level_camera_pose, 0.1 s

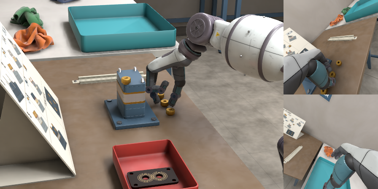R 57 140 1794, 0 100 0, -99 0 -13, 119, tips 21 -14 152, 30 130 154, 6 130 155. L 71 560 1242, 0 100 0, 94 0 -35, 12, tips 21 -36 154, 23 -82 155, 9 -54 93. Camera 585, 0 40 92, 100 -1 0
R514535699500600500401500487119t500500500i500500500m500500500 L518640560500600500594500465012t500500500i500500500m500500500

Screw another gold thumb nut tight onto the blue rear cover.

L518642561500600500594500465009t500500499i501505500
